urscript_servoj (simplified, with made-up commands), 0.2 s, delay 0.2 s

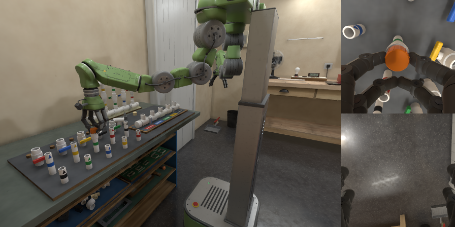R joints 62 -23 87 54 109 160 56, 260 -543 163, 0 0 -100, 99 -16 0, 126, tips 18 -74 147, 18 74 147, -18 74 147, -18 -74 147. L joints 46 16 51 40 50 -136 -161, 437 576 117, 0 2 -100, 97 26 0, 23, tips 19 18 146, 18 -21 146, -18 -6 142, -18 6 142. Torso joints 717. Base. Camera -234 993 417, 52 -79 -31, -84 -54 -2
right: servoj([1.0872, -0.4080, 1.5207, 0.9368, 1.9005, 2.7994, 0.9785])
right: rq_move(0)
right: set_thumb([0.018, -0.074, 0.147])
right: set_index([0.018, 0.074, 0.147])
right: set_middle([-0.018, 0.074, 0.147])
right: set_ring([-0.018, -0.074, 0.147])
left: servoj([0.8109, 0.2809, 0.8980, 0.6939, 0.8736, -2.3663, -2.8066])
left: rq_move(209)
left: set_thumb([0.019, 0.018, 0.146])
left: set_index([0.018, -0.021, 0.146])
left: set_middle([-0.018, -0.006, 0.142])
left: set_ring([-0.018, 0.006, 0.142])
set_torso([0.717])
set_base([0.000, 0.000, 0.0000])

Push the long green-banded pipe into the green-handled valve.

right: servoj([1.0826, -0.4137, 1.5303, 0.9350, 1.8949, 2.8035, 0.9785])
left: servoj([0.8141, 0.2819, 0.8494, 0.7016, 0.8477, -2.3191, -2.8404])
left: rq_move(240)
left: set_thumb([0.018, -0.001, 0.138])
left: set_index([0.018, 0.005, 0.135])
left: set_middle([-0.018, 0.004, 0.137])
left: set_ring([-0.018, -0.005, 0.137])
set_torso([0.716])
